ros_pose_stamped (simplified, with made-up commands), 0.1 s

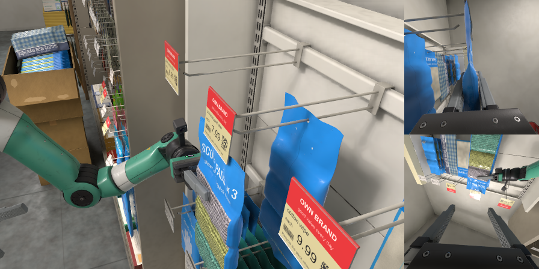R 249 186 1321, 51 78 36, -84 54 0, 80. L 396 492 1362, 93 -24 28, -25 -97 0, 24. Base. Camera 722 221 1752, -68 50 -54, 58 82 3
right_pose: {position: {x: 0.2492, y: 0.1856, z: 1.3211}, orientation: {x: -0.271, y: 0.496, z: 0.394, w: 0.725}}
right_gripper: {position: 0.0800}
left_pose: {position: {x: 0.3955, y: 0.4916, z: 1.3625}, orientation: {x: 0.596, y: -0.075, z: 0.793, w: 0.098}}
left_gripper: {position: 0.0243}
base: {forward: 0.0000, left: 0.0000, turn_left: 0.000}

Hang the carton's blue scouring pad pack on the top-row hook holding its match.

left_pose: {position: {x: 0.3962, y: 0.4967, z: 1.3611}, orientation: {x: 0.597, y: -0.074, z: 0.793, w: 0.096}}
left_gripper: {position: 0.0215}
